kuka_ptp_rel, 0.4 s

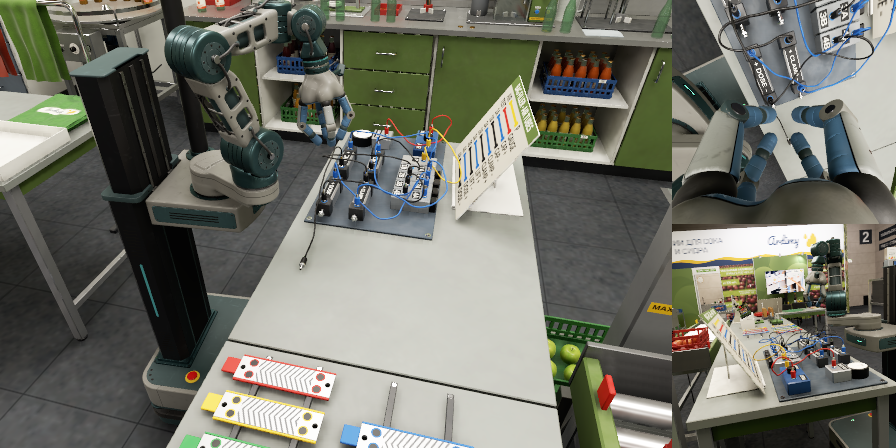R joints 31 -92 -31 125 59 79 70, 371 -2 1083, 16 -5 -99, 37 -92 11, 35, tips 0 -27 157, 27 0 157, 0 27 157, -27 0 157. Torso joints 567. Base. Camera 563 -1046 1584, -13 80 -59, 99 16 -1

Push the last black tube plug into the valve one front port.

PTP_REL {A1 16.60, A2 -19.21, A3 10.54, A4 -2.41, A5 14.84, A6 -4.63, A7 18.04}
